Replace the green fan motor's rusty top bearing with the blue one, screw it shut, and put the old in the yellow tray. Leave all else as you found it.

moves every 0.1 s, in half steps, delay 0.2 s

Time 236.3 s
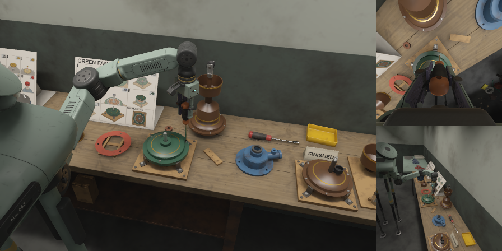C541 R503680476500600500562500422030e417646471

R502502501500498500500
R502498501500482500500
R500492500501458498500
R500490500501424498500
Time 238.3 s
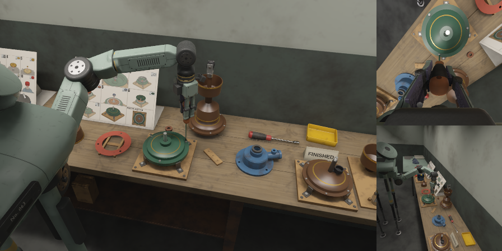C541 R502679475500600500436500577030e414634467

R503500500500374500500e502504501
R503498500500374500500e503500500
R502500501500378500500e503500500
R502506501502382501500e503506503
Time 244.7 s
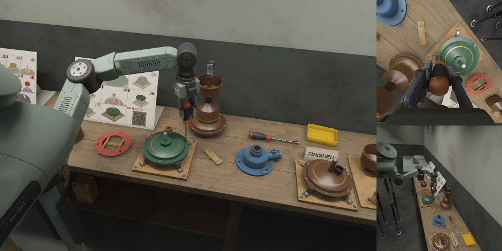C541 R503680475500600500410500457030e415637468

R497504500500620500500
R497504503500618500500
R497504503499618502500
R497504503499620502500
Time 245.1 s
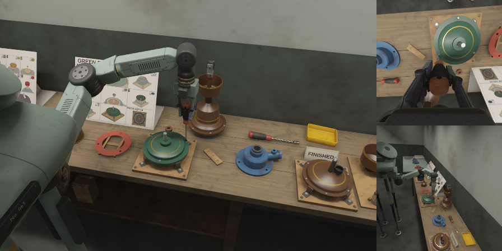C541 R502680475500600500407500538030e415642470

R499504502500618500500
R497504503500618500500e497498500
R499504504500620500500
R499504504500620500500
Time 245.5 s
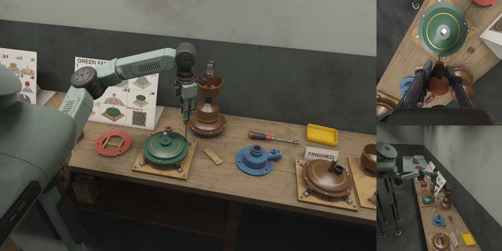C541 R502680475500600500465500594030e415646471

R500504503502620501500e501498498
R500504503502618501500e501488496
R500504503502618501500
R503504503502618501500
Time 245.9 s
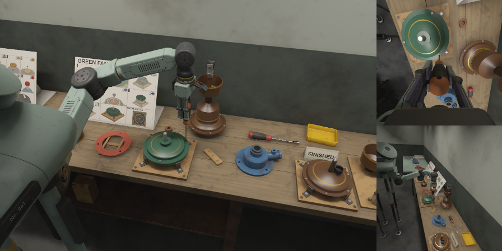C541 R502680476500600500548500588030e415645471

R503504503502616501500e504496498
R503504503500620500500
R503504503500620500500
R504504501500620500500e501496498
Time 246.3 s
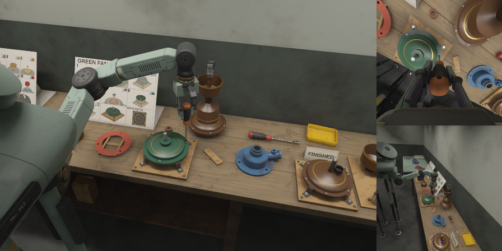C541 R502680476500600500597500524030e416645471

R503504500500618500500e498486496
R503504500501610498500
R503504500500572500500
R502504501500528500500
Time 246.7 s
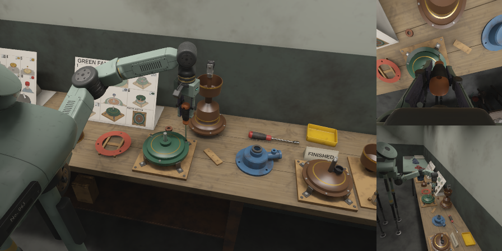C541 R503680476500600500583500444030e416644471

hold
hold
R500496500500482500500
R499492502500458500500
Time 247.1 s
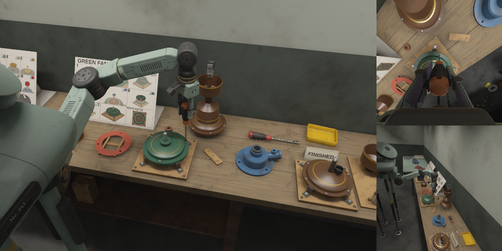C541 R503680476500600500561500421030e417645471

R499492502501422498500
R497494500503394500500
R497498500500378500500
R497498500500374500500
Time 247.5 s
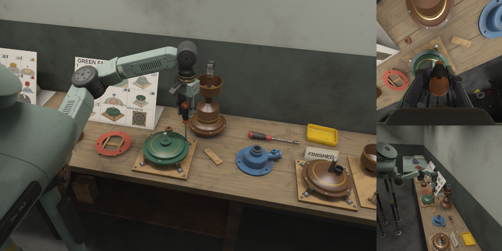C541 R503679476500600500581500441030e416643470

R497500500500376500500
R497500497500376500500
R497500497500374500500
R498498499500376500500e495482493
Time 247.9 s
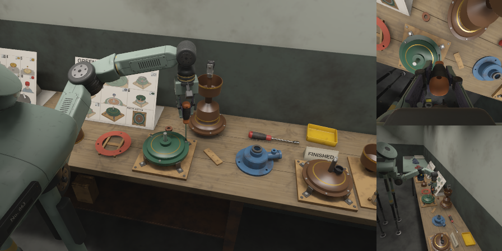C541 R502679477500600500597500525030e415638469

R500498497500374500500e497492497
R500500497500374500500e497494497
R500500497500376500500e497502500
R500498497500374500500
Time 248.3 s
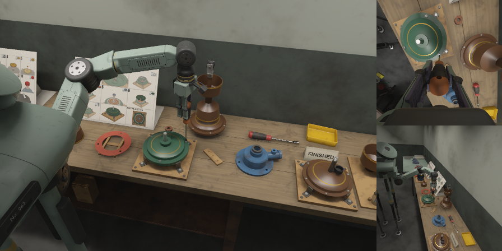C541 R502679476500600500541500591030e414635467

R500500497500374500500e502504501
R501498498502374501500
R504500498500374500500e503506503
R504498498500374500500e502502501
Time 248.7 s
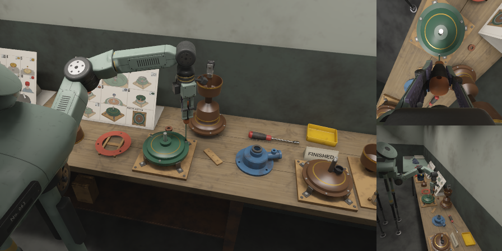C541 R502679475500600500454500589030e413634467

R503502500500374500500e502504501
R503500500502374501500e503502500
R503498500500376500500
R503500500500376500500e502504501
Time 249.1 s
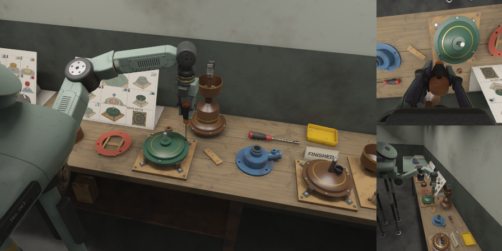C541 R502679475500600500402500519030e414634467

R502506501500384500500
R502514501500402500500
R500508500500482500500e499504502
R498504499500564500500e501522511
